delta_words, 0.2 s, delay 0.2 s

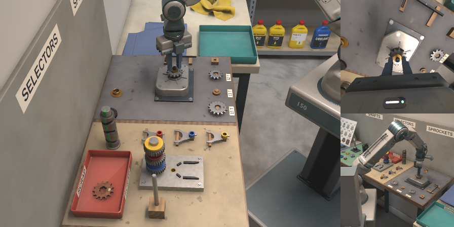R -3 720 968, 0 100 0, 90 0 43, 24. Base. Camera 809, -2 70 71, 100 2 0

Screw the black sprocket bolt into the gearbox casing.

R away 1 ccw 39 close 24 B500500500
